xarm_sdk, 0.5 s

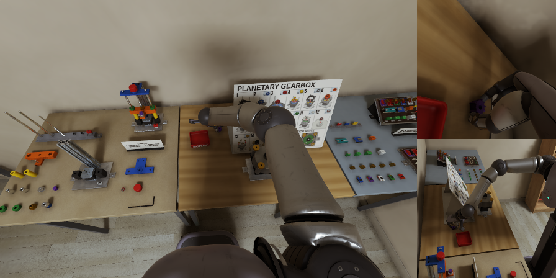R 616 -93 14, -8 -15 -98, 88 -48 0, 13, tips 13 20 105, 13 55 106, 5 36 62, -9 34 55. Base. Camera 122 -6 669, 55 -4 -83, -7 -100 0
arm.set_servo_cartesian([615.6, -92.6, 14.3, 180.0, 10.2, 61.2])
arm.set_gripper_position(140)
arm.move_thumb(12.6, 20.0, 104.6)
arm.move_index(12.7, 55.4, 106.1)
arm.move_middle(5.2, 36.3, 62.3)
arm.move_ring(-8.7, 34.1, 55.4)
base.move(0.0, 0.0, 0.0)

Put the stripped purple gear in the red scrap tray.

arm.set_servo_cartesian([606.2, -73.5, 46.8, 180.0, 10.2, 60.9])
arm.set_gripper_position(0)
arm.move_thumb(13.3, 29.0, 102.6)
arm.move_index(13.8, 46.9, 103.6)
arm.move_middle(5.2, 36.5, 57.4)
arm.move_ring(-8.7, 34.1, 52.1)
base.move(0.1, 0.1, 0.0)
